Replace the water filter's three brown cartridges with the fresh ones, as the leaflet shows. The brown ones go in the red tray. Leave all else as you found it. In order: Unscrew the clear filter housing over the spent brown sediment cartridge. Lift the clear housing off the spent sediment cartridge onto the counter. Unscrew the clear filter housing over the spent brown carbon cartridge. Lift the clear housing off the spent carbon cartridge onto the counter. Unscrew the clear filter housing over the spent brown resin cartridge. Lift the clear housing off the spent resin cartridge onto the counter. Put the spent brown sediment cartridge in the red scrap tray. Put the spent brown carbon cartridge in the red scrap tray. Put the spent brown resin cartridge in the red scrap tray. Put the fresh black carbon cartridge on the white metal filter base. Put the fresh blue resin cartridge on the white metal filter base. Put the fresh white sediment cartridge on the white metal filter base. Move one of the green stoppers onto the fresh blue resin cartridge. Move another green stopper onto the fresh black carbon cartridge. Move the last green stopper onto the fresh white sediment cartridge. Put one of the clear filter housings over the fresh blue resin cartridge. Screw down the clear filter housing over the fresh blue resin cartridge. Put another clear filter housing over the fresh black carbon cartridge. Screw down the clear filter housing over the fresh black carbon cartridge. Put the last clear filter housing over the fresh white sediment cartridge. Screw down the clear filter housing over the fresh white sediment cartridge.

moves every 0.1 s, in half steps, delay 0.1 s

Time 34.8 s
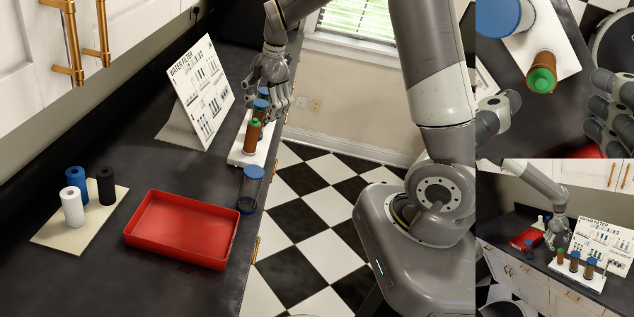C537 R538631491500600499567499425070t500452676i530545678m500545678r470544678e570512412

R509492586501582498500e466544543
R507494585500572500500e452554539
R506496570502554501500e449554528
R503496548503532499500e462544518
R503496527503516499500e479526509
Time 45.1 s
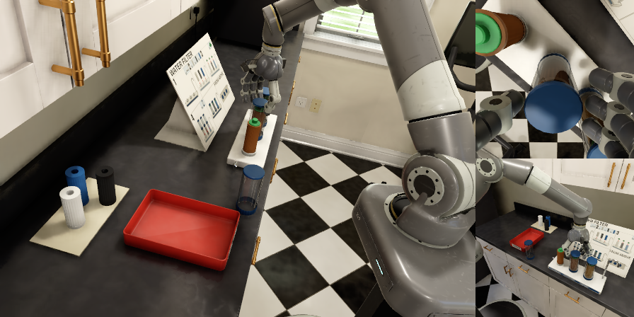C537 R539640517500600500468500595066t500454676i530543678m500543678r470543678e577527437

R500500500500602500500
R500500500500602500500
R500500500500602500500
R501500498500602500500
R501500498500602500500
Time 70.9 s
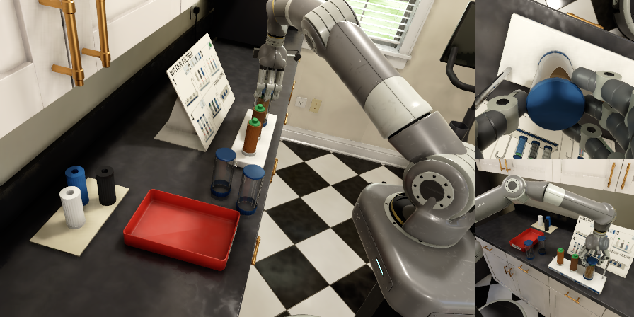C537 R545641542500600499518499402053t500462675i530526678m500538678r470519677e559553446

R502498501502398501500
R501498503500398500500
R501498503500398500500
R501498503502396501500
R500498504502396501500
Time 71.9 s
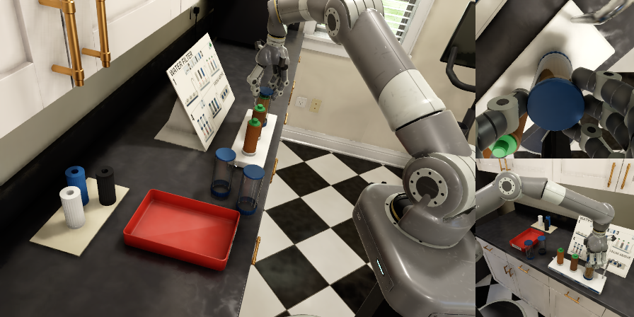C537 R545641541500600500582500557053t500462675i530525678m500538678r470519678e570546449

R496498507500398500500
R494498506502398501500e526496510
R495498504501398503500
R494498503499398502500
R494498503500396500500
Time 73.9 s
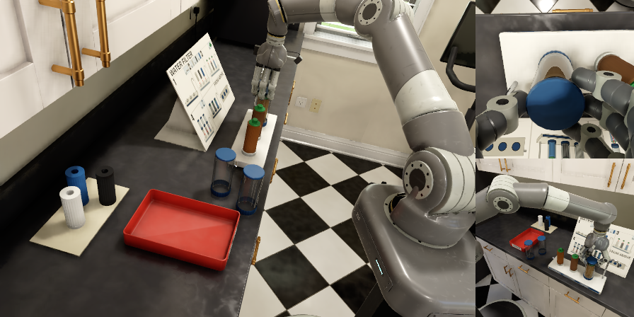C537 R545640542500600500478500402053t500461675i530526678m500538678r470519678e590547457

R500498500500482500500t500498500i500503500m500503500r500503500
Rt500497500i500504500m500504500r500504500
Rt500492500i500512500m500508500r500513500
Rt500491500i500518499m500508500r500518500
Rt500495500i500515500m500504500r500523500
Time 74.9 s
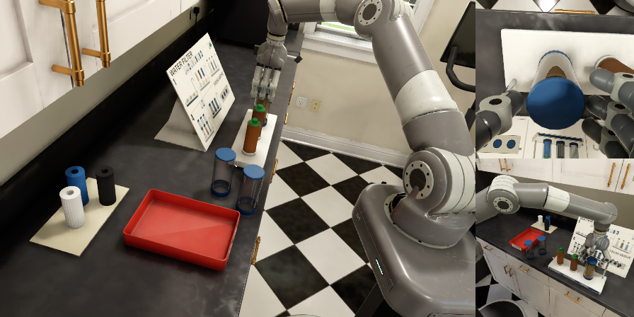C537 R545640542500600500471500404066t500454676i530544678m500544678r470543678e590548457

R499500497500594500500
R500500500500596500500
R500500500500598500500
R500500500500600500500e490496497
R501500498500602500500
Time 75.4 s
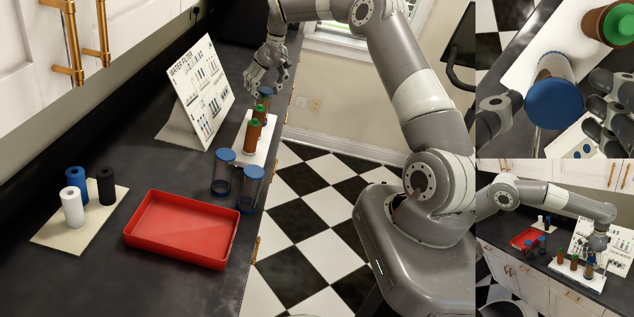C537 R545640542500600500406500466066t500454676i530543678m500544678r470543678e586546455

R501500498500602500500
R498500499500600500500
R498500499500602500500
R500498500500602500500
R500498500500600500500
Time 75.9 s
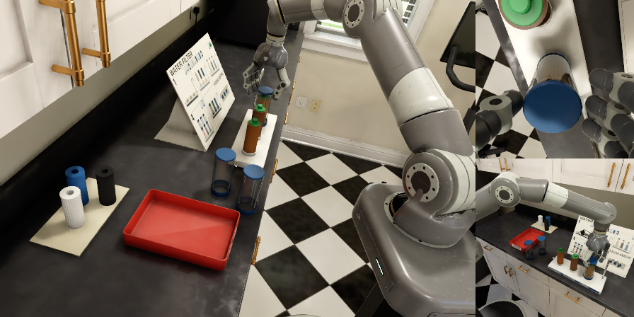C537 R545641542500600500420500561066t500454676i530543678m500544678r470543678e582546454

R500500500500602500500
R500500500500602500500
R501500498500602500500
R501500498500602500500
R500500500502602501500e488498493
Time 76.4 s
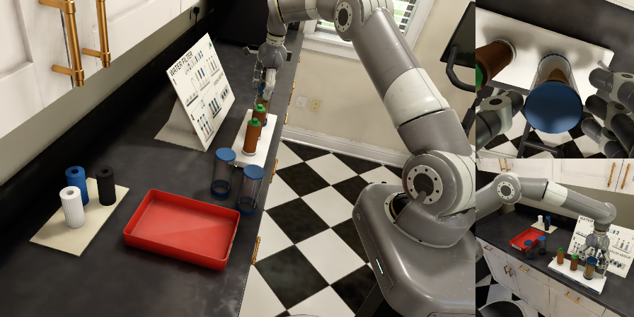C537 R545641542500600500508500600066t500454676i530543678m500544678r470543678e576546452

R500500500502600501500
R500500500500600500500
R500500500500602500500
R500500500500602500500
R501500498500602500500
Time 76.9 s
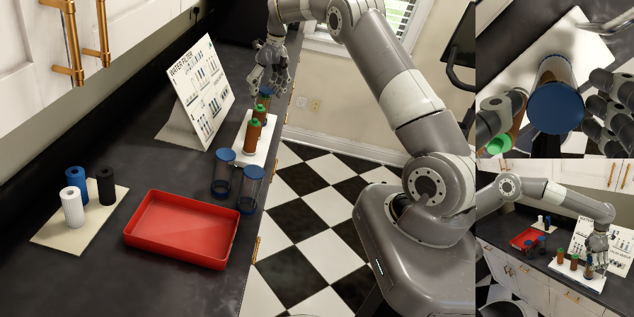C537 R545641542500600500588500548066t500454676i530543678m500544678r470543678e571546450

R500500500500602500500
R500500500500600500500
R500500500500600500500
R498500499500602500500
R500500500500602500500
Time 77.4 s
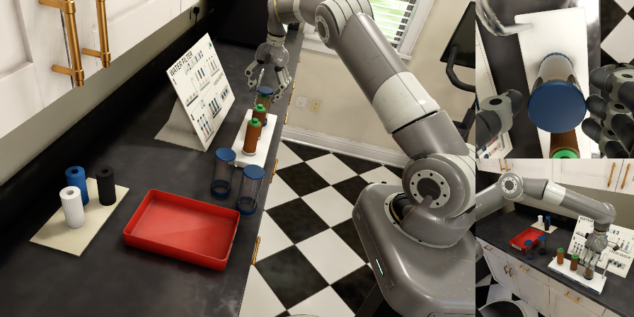C537 R545641542500600500588500452066t500454676i530543678m500544678r470543678e565549447

R500500500500602500500
R501500498500602500500e482510495
R501502498498600499500
R500500500500594500500t500507500i500493500m500493500r500493500
R499500502501576498500t500502500i500499500m500499500r500499500
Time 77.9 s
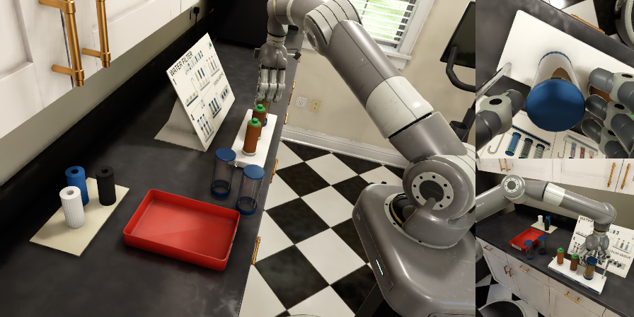C537 R545641542500600500509500400066t500454676i530543678m500544678r470543678e559552446

R498500499500552500500t500510498i500495499m500495499r500495499
R501500498500524500500t500521495i500490498m500489498r500490498
Rt500530492i500484497m500483497r500484497
hold
Rt500527492i500489498m500480496r500489498
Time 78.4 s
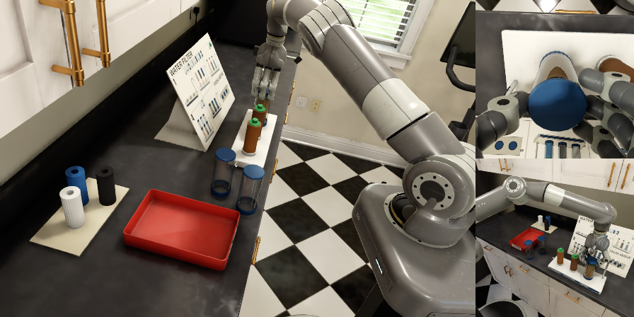C537 R545641542500600500476500403053t500464675i530530676m500540678r470529676e557554445

R500500496500496500500t500525493i500492499m500479496
R500500496500488500500t500522494i500494499m500480496r500498500
R500500496500466500500t500520495i500495500m500481497r500500501
R500500496500430500500t500518496i500496500m500482497r500501501
R500500496500404500500t500516496i500497500m500483497r500502501
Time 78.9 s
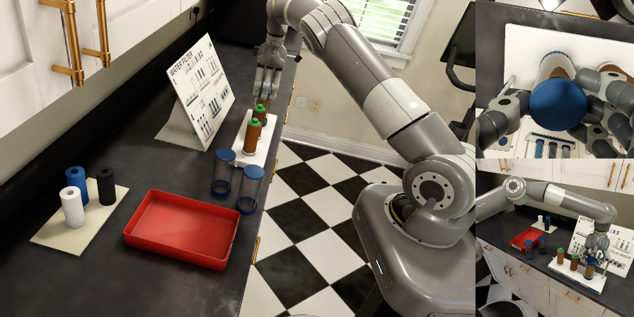C537 R545641542500600500504500400053t500464675i530529677m500540678r470525676e558553446

R502500497500394500500t500514497i500498500m500486498
R502500497500392500500t500513497i500499499m500488498r500502500
R504500498500392500500t500512497i500499500m500487498r500502500
R503500499500394500500t500511498i500499500m500486498
R504500500500394500500
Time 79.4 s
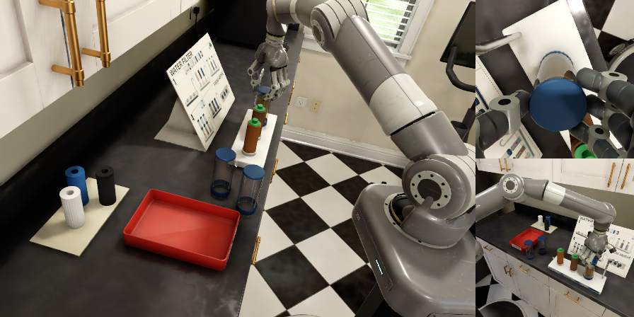C537 R544641541500600500582500443053t500464675i530530677m500540679r470527676e563550447

R503500502500392500500
R502500504502392501500
R504500505502394501500e531486511
R503500506500394500500
R500500507500392500500
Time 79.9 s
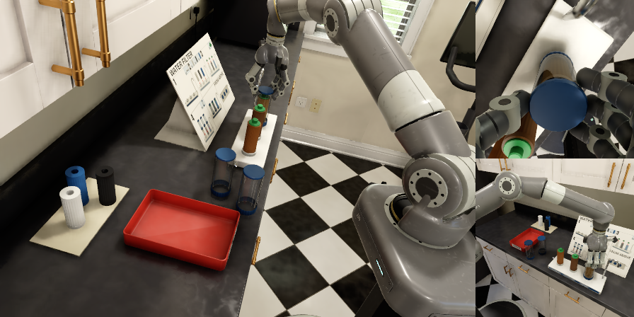C537 R545640541500600500592500540053t500464676i530530677m500540679r470528676e569547449

R500500507502392501500t500510498m500487498r500501501
R499500506502392501500i500500499
R498500508500392500500t500510498m500488498
R498500508500394500500m500489498r500501500
R496500507500396500500
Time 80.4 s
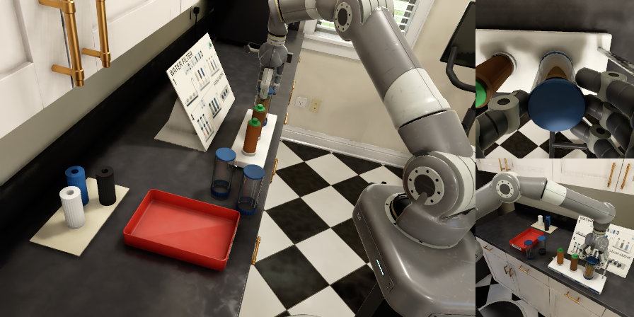C537 R546640541500600500514500599053t500462676i530529676m500539679r470529677e575545451

R495500504502398501500t500513497i500499501m500489498r500499500
R494502503502398501500t500514496i500499500r500499499
R494502503500398500500t500515496r500498499
R494500503499398502500
R492500502499398502500t500514497m500488498
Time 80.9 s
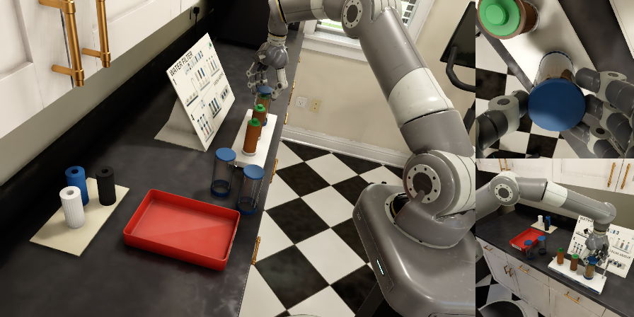C537 R546640542500600500420500560053t500463676i530529677m500539679r470528676e581545453

R493500500500398500500i500499500
R493500500500396500500e523504508
R494500499500398500500
R494500499499398502500
R494500499499398502500
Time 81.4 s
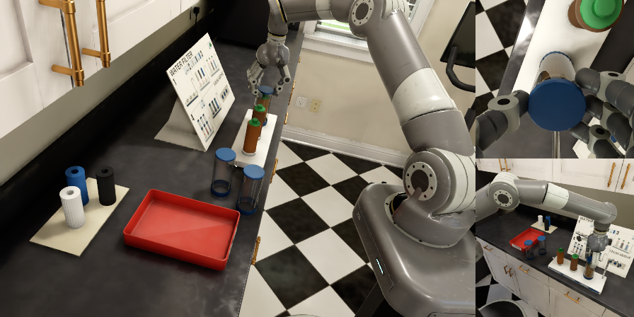C537 R546640542500600500403501476053t500463676i530529677m500539679r470528676e586546455

R495500497500398500500
R495500497500398500500
R496500495500398500500t500512497m500488498
R498500496500410500500t500506499i500499500m500494499e521506507
R498500496500428500500t500499500i500501500m500501500
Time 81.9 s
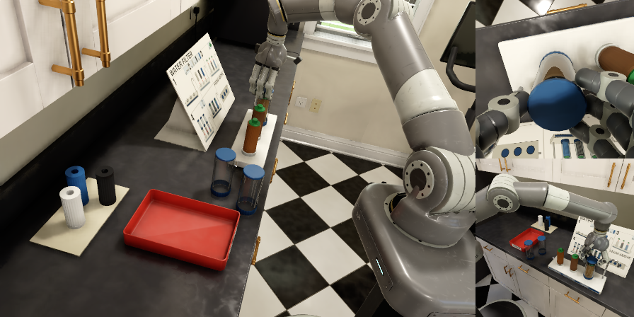C537 R545640542500600500464500407053t500463676i530529677m500539679r470528676e590547457

R499500497500454500500t500498500i500502500m500502500r500502500
R499502497500480500500t500497500i500503500m500503500r500503500
Rt500497500i500504500m500504500r500505500
R498500499t500493500i500511501m500506500r500512501
Rt500493500m500502500r500512501
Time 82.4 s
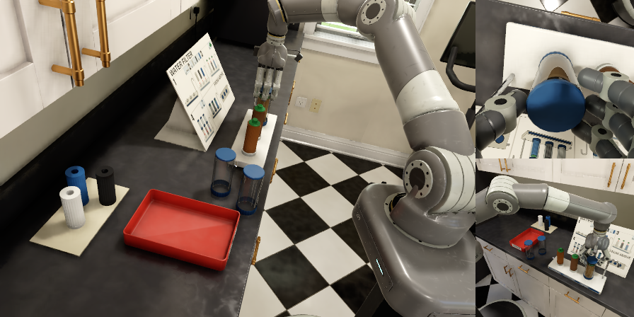C537 R545640542500600500492500400061t500459676i530532677m500543679r470531676e592548458

Rt500496500i500509501m500499499
R500498500500506500500r500505501
R500498500500530500500
R500500500500554500500
R500500500500576500500
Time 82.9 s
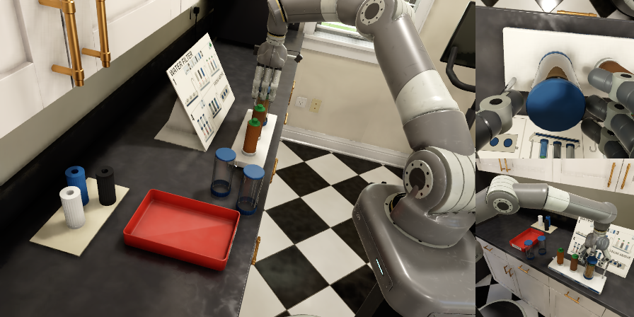C537 R545640542500600500476500403066t500454676i530542678m500543678r470542678e592548458

R500500500500592500500
R500498500500596500500
R501500498500598500500
R501500498500598500500e493496496
R500500500500596500500
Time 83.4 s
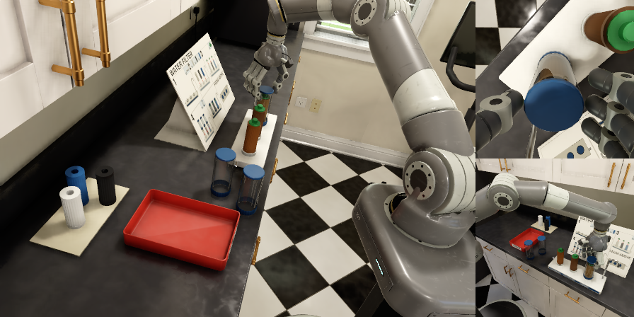C537 R545640542500600500409500459066t500454676i530543678m500543678r470543678e588546456

R502500501500598500500
R500500500500600500500
R499500497500602500500
R501498498500602500500
R500498500500602500500
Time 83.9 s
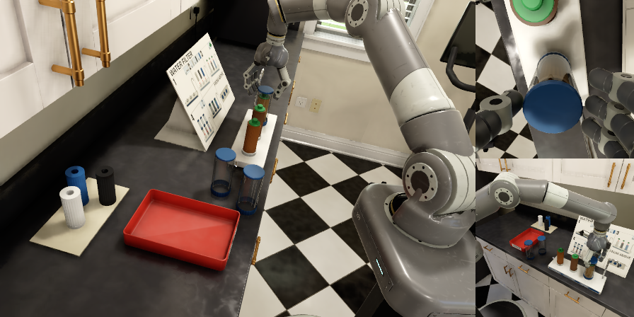C537 R545640542500600500415500552066t500454676i530543678m500543678r470543678e584546454

R500500500500602500500
R498500499500600500500
R500500500500600500500
R500500500502602501500e488496493
R501500498500602500500
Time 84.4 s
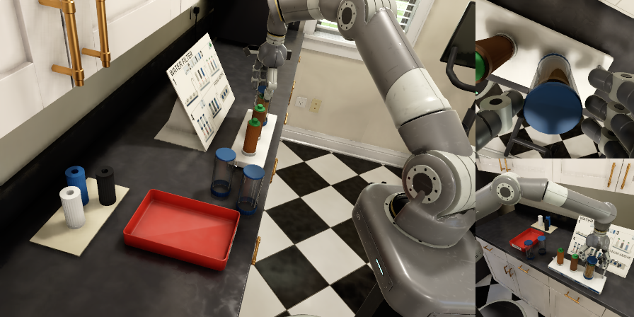C537 R545640542500600500497500600066t500454676i530543678m500543678r470543678e578546452

R501498498500602500500
R500500500500602500500
R500500500500600500500
R500500500500600500500
R500500500500602500500
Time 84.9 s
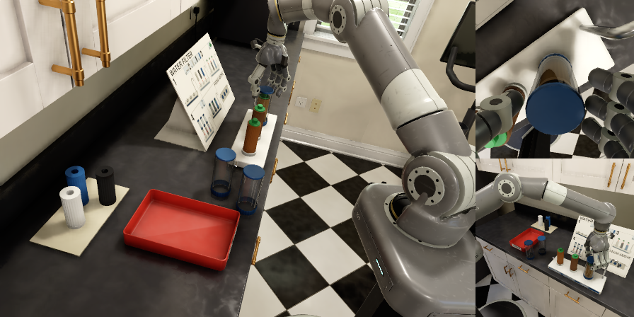C537 R545640542500600500582500557066t500454676i530543678m500543678r470543678e573546450

R498500499501602498500
R500500500501602498500
R500500500500602500500e485504494
R500500500500600500500
R502500501500602500500
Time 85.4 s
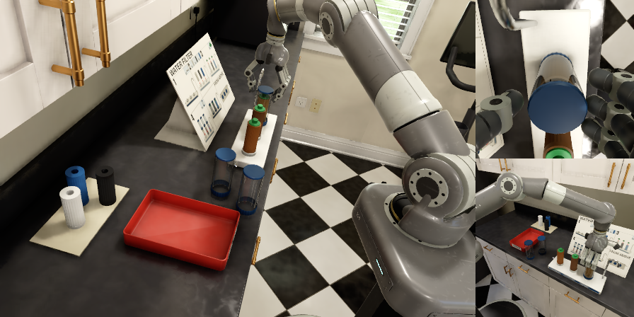C537 R545640542500600500592500461066t500454676i530543678m500543678r470543678e567548448

R498500499500602500500
R499500497501600498500
R501500498500602500500
R500500500500600500500t500503500i500498500m500498500r500497500
R502500501500584500500t500511500i500490500m500489500r500490500
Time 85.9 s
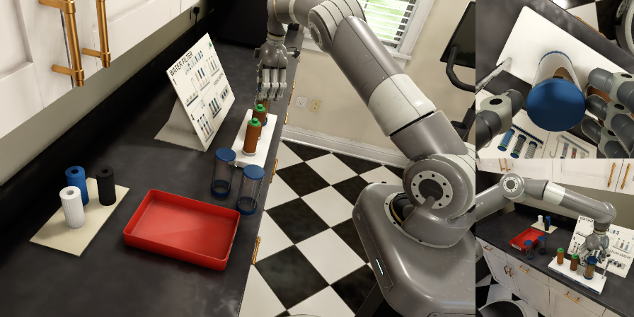C537 R545640542500600500517500402066t500454676i530543678m500543678r470543678e561550446

R498500499500564500500t500506499i500497500m500497500r500497500
R500500500500538500500t500501500r500499500
R500500500500514500500t500501500i500499500m500499500r500499500
Rt500513498i500493499m500493499r500492499
Rt500524494i500486498m500487498r500486498
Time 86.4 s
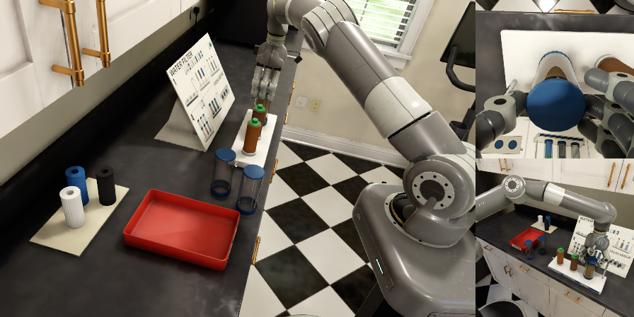C537 R545640542500600500475500403057t500459676i530538678m500540678r470538678e558553445

Rt500530490i500484496m500483496r500484496
R499500497500492500500t500526491i500489497r500490497
R499500495500480500500t500525492i500492498m500479496r500493498
R499498495500450500500t500520494i500494499m500484497r500498500
R500498496500414500500t500517496i500496500m500485498r500500501
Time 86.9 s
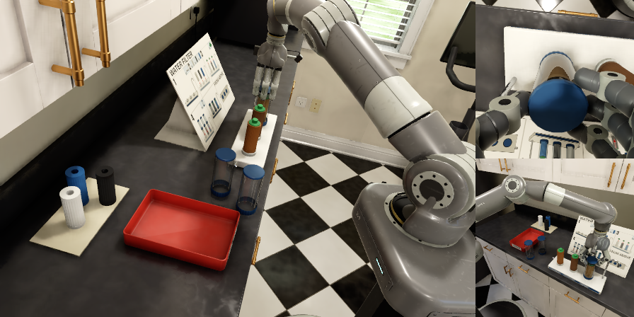C537 R545640542500600500488500401052t500464675i530528676m500540678r470524676e559553446

R500498496500396500500t500516497i500497500m500486499r500501501
R502498497500394500500t500516496i500496499m500483497
R502500497502394501500t500526492i500491498m500478496r500495499
R503500499502394501500t500528490i500489497m500477495r500493498
R503500499500394500500t500529490i500489497m500476495r500492498
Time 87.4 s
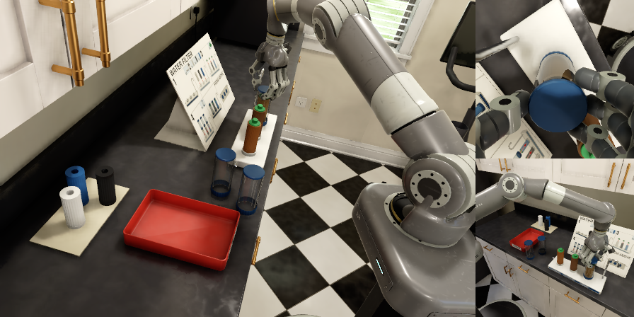C537 R544640541500600500576500435052t500464676i530528677m500540678r470525676e563549447

R503500502500394500500t500529490r500493498
R503500502502394501500m500475494
R502500504502394501500i500489497
R502500504500394500500
R501498505500394500500
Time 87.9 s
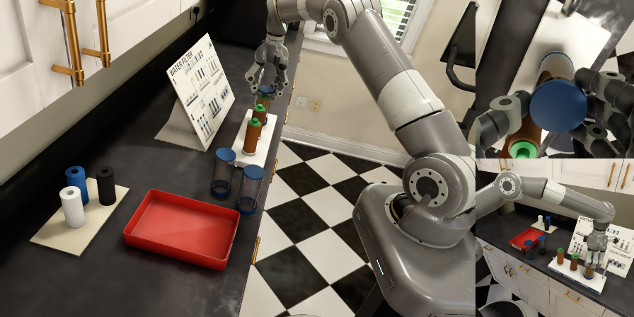C537 R545640541501600500595499531052t500465675i530528677m500540678r470524676e569547449

R500500507501394503500
R500500507501394503500
R499498509499394502500
R498498508500394500500
R496500507502396501500
